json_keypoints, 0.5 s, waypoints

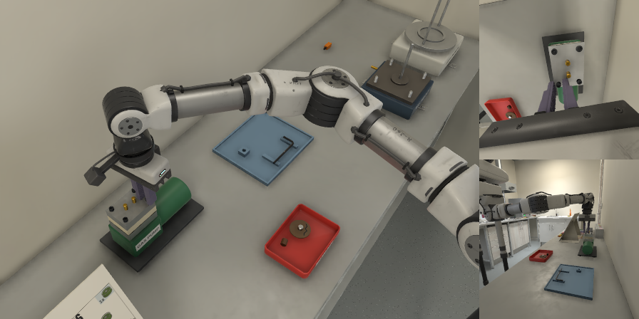R 818 189 148, -1 -1 -100, 100 5 -1, 14. Base. Camera 379 533 866, 36 -55 -75, -82 -57 3
{"arm": {"points": [819.4, 190.3, 267.7, 800.8, 188.3, 147.9, 835.3, 190.1, 147.5]}, "base": [0.0, 0.0, 0.000]}

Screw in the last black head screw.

{"arm": {"points": [819.0, 190.1, 267.0, 813.1, 172.8, 147.1, 822.7, 205.9, 146.9]}, "base": [-0.2, 0.1, 0.000]}
